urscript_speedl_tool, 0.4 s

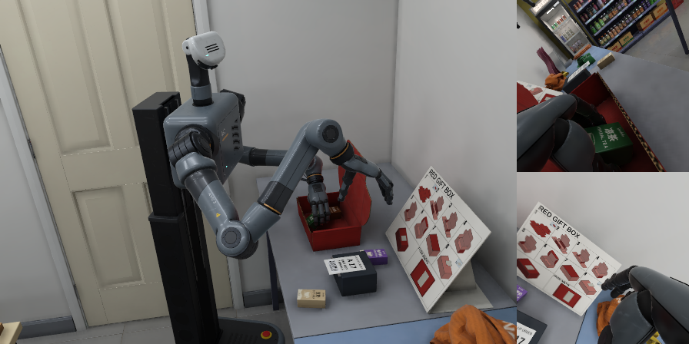R 233 624 1111, 0 100 0, 100 0 -2, 96, tips 17 -13 122, 29 106 123, 6 107 125, -18 107 121. L 146 955 1546, 2 99 -17, -11 17 98, 45, tips 17 -15 123, 26 -77 125, 6 -76 125, -15 -75 121. Base. Camera 1770, -4 43 90, 100 8 0

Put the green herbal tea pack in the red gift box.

speedl(in_tool([0.000, 0.000, 0.000, 0.00, 0.00, 0.00]), a=5) # right
rq_move(0) # right
set_thumb([0.000, 0.000, 0.000]) # right
set_index([0.000, 0.000, 0.000]) # right
set_middle([0.000, 0.000, 0.000]) # right
set_ring([0.000, 0.000, 0.000]) # right
speedl(in_tool([0.000, 0.000, 0.000, 0.00, 0.00, 0.00]), a=5) # left
rq_move(106) # left
set_thumb([0.000, 0.017, 0.000]) # left
set_index([0.003, -0.018, 0.000]) # left
set_middle([0.000, -0.019, 0.001]) # left
set_ring([-0.003, -0.020, 0.000]) # left
set_base([0.000, 0.000, 0.000])
